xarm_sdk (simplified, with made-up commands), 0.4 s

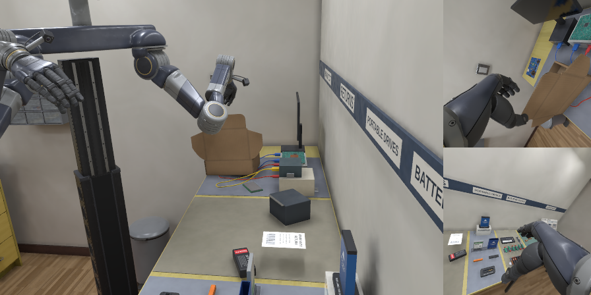R 465 -161 531, 24 38 -89, 94 13 31, 96, tips 15 -12 123, 21 106 124, 4 106 125, -13 107 122, -28 104 102. L -7 578 362, -39 -19 -90, 47 -88 -1, 55, tips 15 -11 125, 21 -81 126, 4 -81 125, -13 -82 122, -28 -84 110. Base. Camera 1323 -313 656, -80 52 -30, 56 83 -6
right.set_servo_cartesian([464.6, -161.4, 530.7, 160.7, -18.7, 104.4])
right.set_gripper_position(850)
right.move_thumb(15.0, -12.0, 123.1)
right.move_index(21.1, 105.6, 124.2)
right.move_middle(4.0, 106.3, 125.3)
right.move_ring(-12.5, 106.7, 121.6)
right.move_little(-28.1, 104.4, 102.2)
left.set_servo_cartesian([-7.0, 578.5, 361.6, -179.1, 26.0, 28.2])
left.set_gripper_position(486)
left.move_thumb(15.1, -11.4, 124.6)
left.move_index(21.1, -81.3, 125.6)
left.move_middle(3.5, -81.3, 125.3)
left.move_ring(-12.8, -82.1, 121.5)
left.move_little(-27.6, -84.1, 109.6)
base.move(0.0, 0.0, 0.0)

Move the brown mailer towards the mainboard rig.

right.set_servo_cartesian([465.0, -162.2, 530.4, 160.7, -18.7, 104.4])
left.set_servo_cartesian([15.1, 556.1, 391.9, -179.2, 26.1, 28.2])
left.set_gripper_position(482)
left.move_thumb(15.1, -12.1, 124.7)
left.move_index(21.1, -81.1, 125.6)
left.move_middle(3.6, -81.0, 125.5)
left.move_ring(-12.4, -81.9, 121.5)
left.move_little(-27.7, -83.3, 109.5)
